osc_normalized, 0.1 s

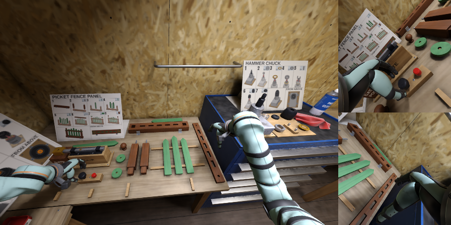R 469 -299 188, 0 0 -100, 100 0 0, 81, tips 13 -10 103, 18 89 104, 3 90 105. L 451 336 76, 0 1 -100, -100 8 0, 42, tips 12 -12 105, 20 -67 106, 5 -67 106. Base. Camera 152 -14 615, 78 -14 -61, -16 -99 2

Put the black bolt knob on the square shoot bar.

[0.000, 0.000, 0.000, 0.000, 0.000, 0.000, -1.00, 0.000, 0.000, 0.000, 0.000, 0.000, 0.000, 0.000, 0.000, 0.000, 0.003, 0.002, -0.038, 0.000, 0.000, 0.000, 0.16, 0.000, -0.010, 0.000, 0.000, 0.014, 0.000, 0.000, 0.015, 0.000, 0.000, 0.000, 0.000]
